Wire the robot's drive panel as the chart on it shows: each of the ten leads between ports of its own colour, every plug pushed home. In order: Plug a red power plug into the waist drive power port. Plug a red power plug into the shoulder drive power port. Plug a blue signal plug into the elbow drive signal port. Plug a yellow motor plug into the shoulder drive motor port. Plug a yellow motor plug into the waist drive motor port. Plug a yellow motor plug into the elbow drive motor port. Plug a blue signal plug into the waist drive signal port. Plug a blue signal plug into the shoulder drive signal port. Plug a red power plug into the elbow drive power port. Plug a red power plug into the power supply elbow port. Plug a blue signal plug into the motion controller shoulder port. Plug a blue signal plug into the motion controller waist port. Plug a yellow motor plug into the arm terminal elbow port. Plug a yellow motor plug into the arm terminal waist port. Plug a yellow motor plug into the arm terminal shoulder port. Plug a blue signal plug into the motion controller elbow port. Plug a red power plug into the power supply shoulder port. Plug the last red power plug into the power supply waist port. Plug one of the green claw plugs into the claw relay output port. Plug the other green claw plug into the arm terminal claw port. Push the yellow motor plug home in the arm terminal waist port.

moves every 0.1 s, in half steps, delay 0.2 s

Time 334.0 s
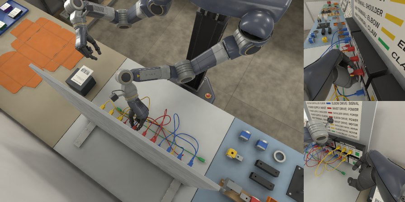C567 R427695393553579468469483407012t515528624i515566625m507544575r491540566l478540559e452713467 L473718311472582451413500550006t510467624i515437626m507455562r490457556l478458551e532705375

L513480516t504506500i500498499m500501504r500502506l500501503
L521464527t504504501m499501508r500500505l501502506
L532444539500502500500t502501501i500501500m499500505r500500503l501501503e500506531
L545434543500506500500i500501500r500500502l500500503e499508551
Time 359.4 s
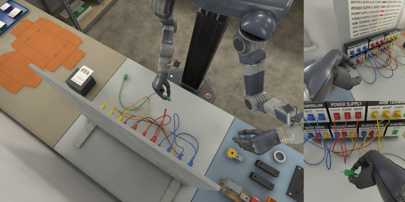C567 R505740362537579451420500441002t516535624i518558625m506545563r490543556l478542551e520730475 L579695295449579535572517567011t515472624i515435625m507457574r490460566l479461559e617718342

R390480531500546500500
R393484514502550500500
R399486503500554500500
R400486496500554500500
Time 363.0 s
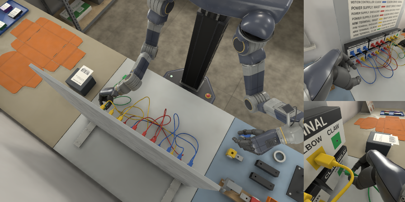C567 R428744346470579447412499548003t517534624i516559625m507545563r490543556l478542551e488735429 L579696295449579535572517567011t515472624i515435625m507457574r490460566l479461559e617718342

hold
hold
hold
R497500505t500508497i502491497r500500501
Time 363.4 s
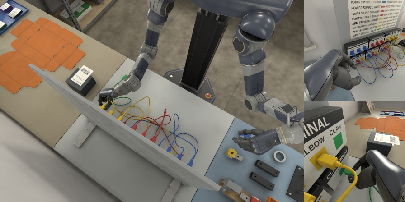C567 R428744345470579447412499548003t516534624i516559625m507545563r490543556l478542551e487735429 L579696295449579535572517567011t515472624i515435625m507457574r490460566l479461559e617718342

R495500507t500513495i502486495
R496498503t501514495i503485495
R497498496t501514495r500500499
R497498492l500500499
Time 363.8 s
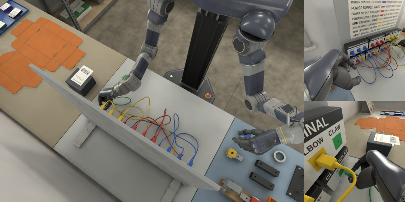C567 R427744345470579447412499548002t515534624i516558625m507545563r490543557l478542552e487735429 L579696295449579535572517567011t515472624i515435625m507457574r490460566l479461559e617718342

R496498489t502516495i502483493m500501499
R495498487t503519493i503479491
R495498487t505522492i503476489
Rt506525490i500474487
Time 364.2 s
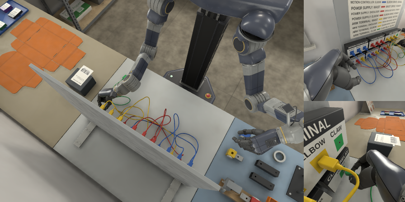C567 R427744344470579447413499549002t513535623i517558625m507545563r490543556l478542551e486735427 L579695295449579535572517567011t515472624i515435625m507457574r490460566l479461559e617718342

R499498492t509529487i496472485
Rt512532484i502469483
Ri505470484
Rt514533484
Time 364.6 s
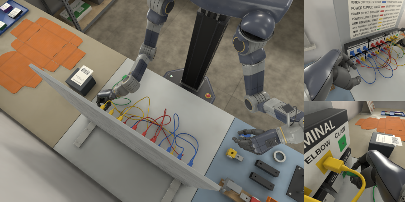C567 R426743343470579447413499549001t510535623i517557625m507546562r490543556l478542551e485734426 L579695295449579535572517567011t515472624i515435625m507457574r490460566l479461559e617718342

R499502496
R497502494
R496500491
R494500487
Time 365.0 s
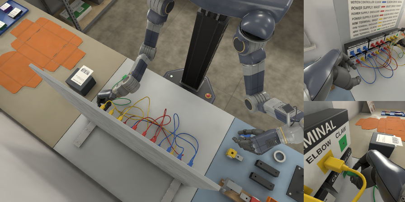C567 R426743342470579447413499548001t510535623i516557625m507545562r490543556l478542551e485734426 L579695295449579535572517567011t515472624i515435625m507457574r490460566l479461559e617718342

R494500487t515533484i506470485
R496500489
hold
hold
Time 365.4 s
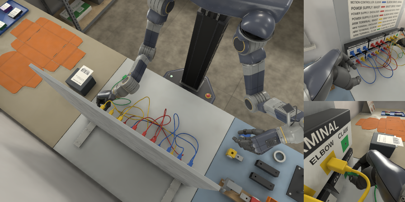C567 R426743341470579447413499549001t516535624i516557625m507545562r490543556l478542551e484734425 L579695295449579535572517567011t515472624i515435625m507457574r490460566l479461559e617718342

R498502500
R499504508
R499504504t507532485i507470484
R496502499
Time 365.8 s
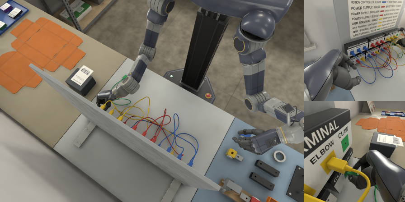C567 R426743342470579447412499548001t518535624i516558625m507545562r490543556l478542551e485734426 L579696295449579535572517567011t515472624i515435625m507457574r490460566l479461559e617718342

R495502495
R494502491
R492502487
R492502487
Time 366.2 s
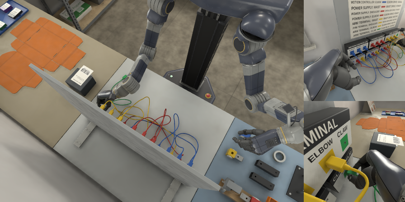C567 R426744342470579447412499548001t518535624i516558625m507545562r490543556l478542551e485734425 L579695295449579535572517567011t515472624i515435625m507457574r490460566l479461559e617718342

R492502487
Rt505531485
hold
hold
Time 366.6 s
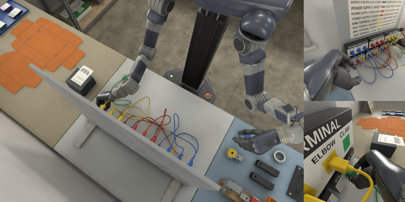C567 R425744341470579447413499549001t517536623i516558625m507545562r490543556l478542551e484733424 L579695295449579535572517567011t515472624i515435625m507457574r490460566l479461559e617718342

R498502498
R498502502t505524490i505476489
R499502504t501508497i501491497
Rt499499500i500501500
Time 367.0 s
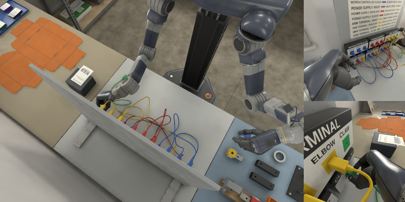C567 R425744341470579447412499548001t517536623i516558625m507545562r490543556l478542551e485734425 L579696295449579535572517567011t515472624i515435625m507457574r490460566l479461559e617718342

Rt499498500i500502500
R501502504t500497500i500503500
R501498504t500497500i500504500
R501492506t499495500i499505500m500499505r500500503l500499504
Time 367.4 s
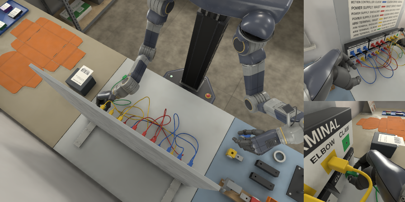C567 R425744341470579447412499548006t517533624i516561625m507545562r490543556l478542551e485734425 L579696295449579535572517567011t515472624i515435625m507457574r490460566l479461559e617718342

R507474515m500498507r500499504l500499503
R515454526t498498501m500497506r500498507l501498505e495500507
R523430538m500500505l500500503
R527416548500496500500m500500505r500501503l500500503
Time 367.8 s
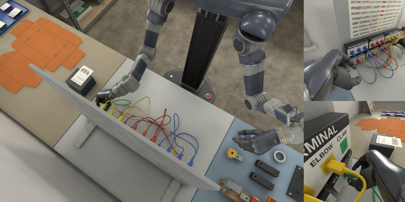C567 R427738344470579447412499548012t516528624i515566626m507543569r490541560l478540554e485734426 L579696295449579535572517567011t515472624i515435625m507457574r490460566l479461559e617718342

R528428554500480500500m499501504r500500502l500500503
R525454556500466500500r500500502l500500502
R515486548500456500500m500500501
R505514536502448500500m500500501r500499501l501500501
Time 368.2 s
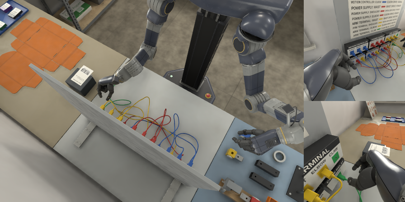C567 R434724355478579443406499535012t515528625i515566626m506543573r490541565l478540558e488736431 L579696295449579535572517567011t515472624i515435625m507457574r490460566l479461559e617718342

R501522528500446500500
R501518526500448500500
R501514528500448500500l500499501
R501510526500446500500
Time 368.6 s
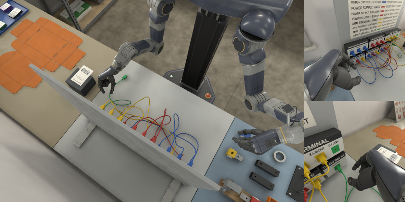C567 R435727361502579439400499496011t515528625i515566626m506543574r490540566l479540559e497738442 L579695295449579535572517567011t515472624i515435625m507457574r490460566l479461559e617718342

R501508526500446500500
R503508526500446500500
R502508524500446500500
R502506524500446500500
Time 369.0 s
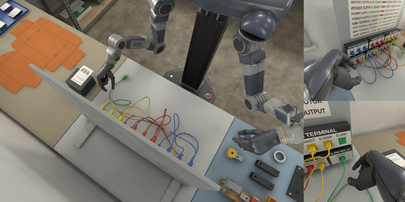C567 R436729367526580445410499457011t515528625i515566626m506543574r490540566l478539560e496738442 L579695295449579535572517567011t515472624i515435625m507457574r490460566l479461559e617718342

R504506524500446500500
R504506524500446500500
R504508524500446500500
R502506524500446500500e441484501
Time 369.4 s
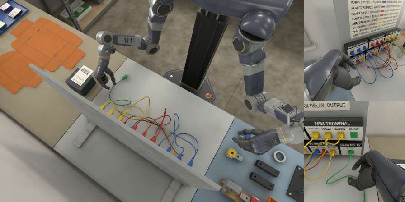C567 R438731372546580460435499424011t515528625i515566626m506543574r490540566l478539560e487736440 L579695295449579535572517567011t515472624i515435625m507457574r490460566l479461559e617718342

R504506524500446500500
R504506524500446500500
R506506521500446500500
R506506521500446500500e445472510
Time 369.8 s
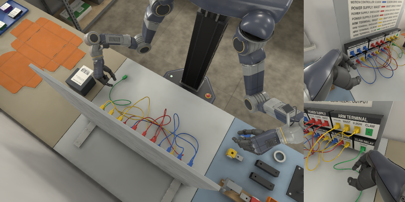C567 R439733378558580482472499404011t515528625i515566626m506543574r490540566l478539560e474733440 L579695295449579535572517567011t515472624i515435625m507457574r490460566l479461559e617718342

R506506521500446500500e443468521
R506508521500448502500e443466523
R508508521500448502500e440460529
R508506523502448500500e436450536
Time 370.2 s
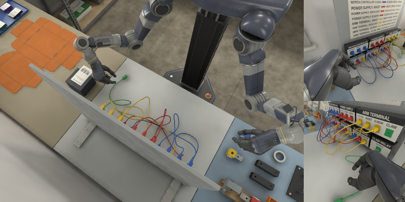C567 R441735384559580510518499402011t515528625i515566626m506543574r490540566l478539560e462726443 L579696295449579535572517567011t515472624i515435625m507457574r490460566l479461559e617718342

R508506523502448500500e435442532
R510510523500448500500e441440521
R510524523500452500500e457450510
R512538520500460500500e470464502
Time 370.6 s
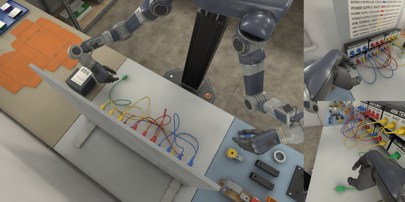C567 R442736389551580531552500414011t515528625i515566626m506543574r490540566l478539560e448714450 L579695295449579535572517567011t515472624i515435625m507457574r490460566l479461559e617718342

R511548516500472500500e482476503
R508550513500486500500e489484506
R505532507e495490505
Re498496500
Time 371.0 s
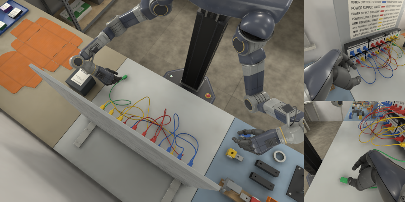C567 R444746393543580542570500428011t515528625i515566626m506543574r490540566l478539560e444708451 L579695295449579535572517567011t515472624i515435625m507457574r490460566l479461559e617718342

hold
hold
hold
R506516509500498500500e499500506
R511534516e499498514
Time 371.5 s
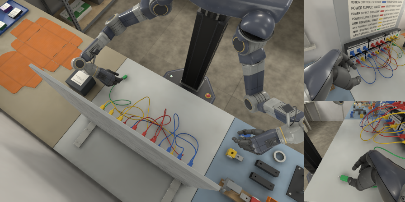C567 R444748393543580542569500428011t515528625i515566626m506543574r490540566l478539560e444707452 L579695295449579535572517567011t515472624i515435625m507457574r490460566l479461559e617718343

R513538516500498500500e499496514
R513532514e498494513
R508526513e501498508
R506520511
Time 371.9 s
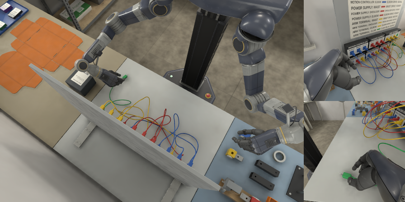C567 R447756397543580543571500429011t515528625i515566626m506543574r490540566l478539560e444707455 L579695295449579535572517567011t515472624i515435625m507457574r490460566l479461559e617719342

R506516509
R505510505
R503506504498498500500
hold
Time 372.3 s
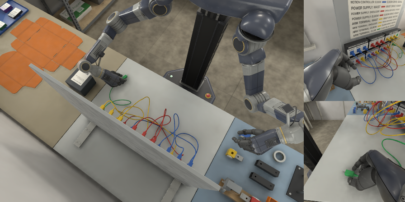C567 R448759398543580543571500429011t515528625i515566626m506543574r490540566l478539560e445708456 L579695295449579535572517567011t515472624i515435625m507457574r490460566l479461559e617718342

R502500502500500500500
Rt500505500i501495500
Rt500506500i501494500
R500498500t500506500i501494500
Rt499506500i500494500
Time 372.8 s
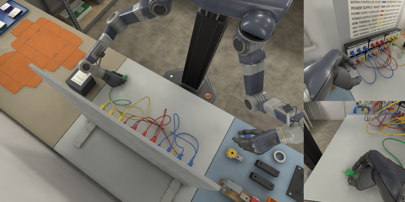C567 R448760398543580543571500430008t515530625i515564626m506543574r490540566l478539560e445708456 L579695295449579535572517567011t515472624i515435625m507457574r490460566l479461559e617718342

Rt500504498i500495498l500500499
Rt501511496i501489496m500500498r500501498l501501498
Rt502517493i503484493m500500497r500500497l501500497
Rt502518494i503484494m500500497r500500497l501501497
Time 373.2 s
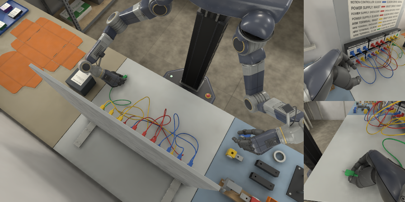C567 R448759398543580543571500430004t515533625i516560625m506543574r490540565l479539559e445708456 L579695295449579535572517567011t515472624i515435625m507457574r490460566l479461559e617718342

Ri503484494m500500497r500500497
R500494502m500500497r500500497l500500498
R500486502m500500497r500500497l500500498
R500472502m500500497r500500497l500500498
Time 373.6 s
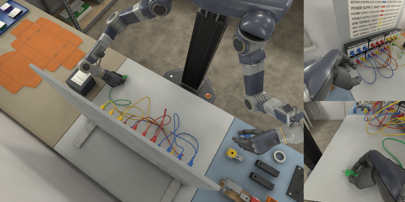C567 R448759398543580543571500430003t515534624i516559625m506544570r490540562l479540556e445708456 L579695295449579535572517567011t515472624i515435625m507457574r490460566l479461559e617718342

R502464502e487480508
R502474502m500500497r500501498l500501498
hold
Rm500500497r500501498l500501498
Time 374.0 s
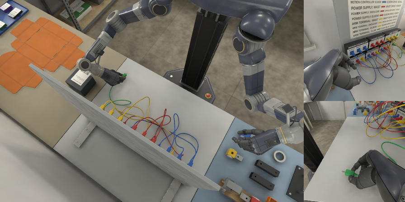C567 R448754398542580543571500430003t515534624i516559625m506544567r490540559l479540554e443705458 L579695295449579535572517567011t515472624i515435625m507457574r490460566l479461559e617718342

R500500502
R500494502500502500500
R497470496500514500500m500501499r499501499l500501499
R492446491500530500500
